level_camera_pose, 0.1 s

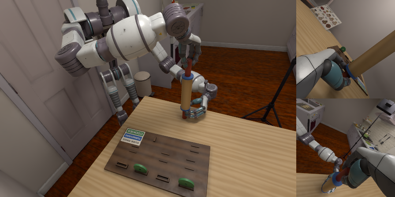R 154 374 692, -1 100 1, 78 0 63, 21, tips 20 38 153, 34 79 155, 9 80 154. L 160 704 698, -97 11 -20, -20 0 98, 23, tips 22 -36 153, 30 -80 155, 6 -80 155. Base. Camera 773, -7 64 77, 99 11 0
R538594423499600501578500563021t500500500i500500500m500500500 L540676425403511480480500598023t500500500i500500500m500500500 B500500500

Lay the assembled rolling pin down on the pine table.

R538594423500600502595500531005t504522493i498489496m499489495 L540676424403511480480499598008t502464486i499524491m500514494
